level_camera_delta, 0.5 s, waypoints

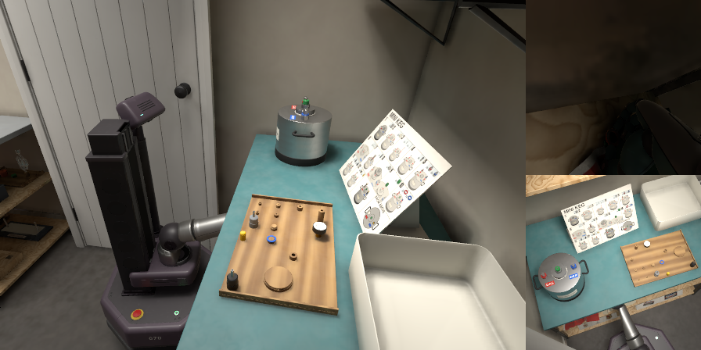R 275 964 1311, 2 99 -15, 85 6 52, 14, tips 17 26 107, 17 66 108, 6 43 74, -10 40 66, -21 39 60. Base. Camera 1394, 2 51 86, 100 -4 0

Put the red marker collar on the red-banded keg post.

R500500500500500500486t500507498i501491497m500500497r500500497l501500497 B500500500
